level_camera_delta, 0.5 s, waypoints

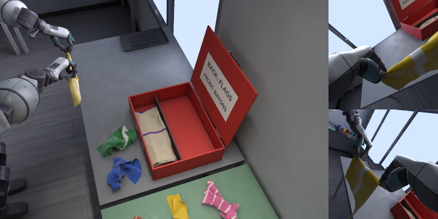R -458 979 998, 18 91 38, 39 -42 82, 0, tips 17 57 150, 29 64 154, 6 66 153. L -535 1021 1237, 8 100 3, -94 8 -32, 0, tips 21 -53 151, 28 -70 154, 6 -65 153. Base. Camera 1254, 0 78 63, 100 0 0

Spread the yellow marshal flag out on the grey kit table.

R503502500500499500500t508520491i500482492m501492496 L503502500500500500500t504476489i501519492m501505497 B452519499
